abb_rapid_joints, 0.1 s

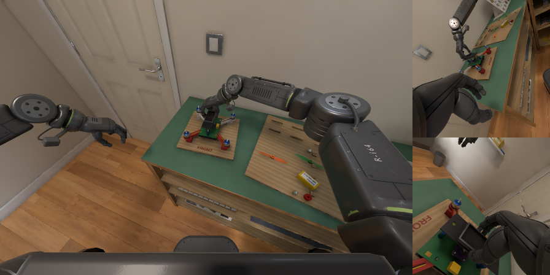R joints 89 21 -100 64 117 -46 -43, 628 -14 123, 7 3 -100, 28 96 5, 36, tips 13 13 105, 20 62 105, 5 62 105, -9 36 47, -18 35 43. L joints 112 87 -113 113 114 -58 -40, 431 322 173, 0 0 -100, -50 86 0, 29, tips 13 -19 105, 20 -60 105, 5 -61 105, -8 -34 55, -18 -34 49. Torso joints 752. Base. Head 0 50. Camera 131 2 558, 64 0 -77, 0 -100 0
T_ROB_R: MoveAbsJ [89.2,20.6,-99.8,63.9,117.2,-46.3,-43.0], vmax, fine, tool0;
T_ROB_R: g_MoveTo 36.5;
T_ROB_R: Set_thumb [12.5,12.6,104.6];
T_ROB_R: Set_index [20.3,61.5,105.3];
T_ROB_R: Set_middle [5.0,61.7,105.5];
T_ROB_R: Set_ring [-8.9,35.9,47.1];
T_ROB_R: Set_little [-18.4,35.1,43.0];
T_ROB_L: MoveAbsJ [111.6,86.6,-112.7,113.3,113.6,-58.2,-40.2], vmax, fine, tool0;
T_ROB_L: g_MoveTo 29.0;
T_ROB_L: Set_thumb [12.6,-18.6,104.5];
T_ROB_L: Set_index [20.2,-59.9,105.2];
T_ROB_L: Set_middle [5.2,-60.5,105.0];
T_ROB_L: Set_ring [-8.4,-34.1,55.2];
T_ROB_L: Set_little [-18.5,-33.7,49.2];
Set_torso [752.0];
Set_base [0.0,0.0,0.0];
Set_head [0.1,49.9];

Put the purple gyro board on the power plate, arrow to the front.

T_ROB_R: MoveAbsJ [89.0,20.6,-99.9,63.8,117.1,-46.2,-43.0], vmax, fine, tool0;
T_ROB_R: g_MoveTo 21.6;
T_ROB_R: Set_thumb [13.8,28.4,102.9];
T_ROB_R: Set_index [19.5,54.6,103.9];
T_ROB_R: Set_middle [4.5,54.0,103.5];
T_ROB_R: Set_ring [-8.6,35.6,47.3];
T_ROB_R: Set_little [-18.0,34.6,43.8];
T_ROB_L: MoveAbsJ [111.7,86.5,-112.8,113.3,113.6,-58.3,-40.1], vmax, fine, tool0;
T_ROB_L: g_MoveTo 29.2;
T_ROB_L: Set_thumb [12.8,-18.9,104.5];
T_ROB_L: Set_ring [-8.4,-34.1,55.3];
T_ROB_L: Set_little [-18.0,-33.4,48.3];
Set_base [-0.1,0.1,0.0];
